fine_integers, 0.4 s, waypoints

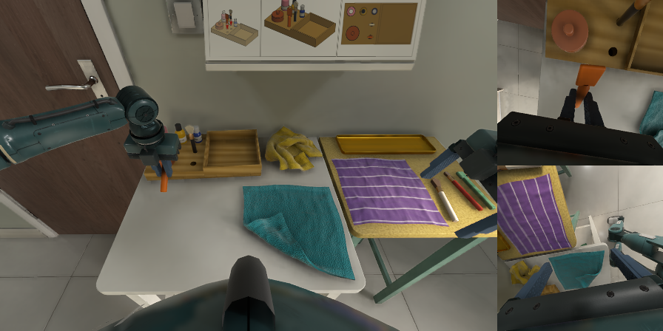R 348 -354 206, 9 17 -98, -100 0 -9, 110. L 518 224 98, 9 4 -100, -2 -100 -4, 16. Base. Head 0 46. Camera 110 0 539, 70 0 -72, 0 -100 0
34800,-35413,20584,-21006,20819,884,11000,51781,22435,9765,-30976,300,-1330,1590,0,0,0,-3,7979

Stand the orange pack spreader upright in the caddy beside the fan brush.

34807,-35420,20581,-21005,20819,882,11000,55967,19939,11029,-30008,-261,-8140,614,-5,3,0,0,7969
